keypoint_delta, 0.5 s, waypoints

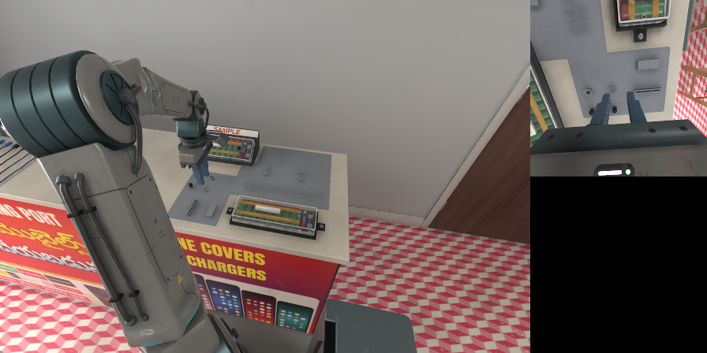R -183 509 556, 1 100 -1, -22 -1 -98, 27. Base. Head -77 42. Camera 583, 0 68 74, 100 0 0

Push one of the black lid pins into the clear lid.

R448519525496500502496500502 B500500500
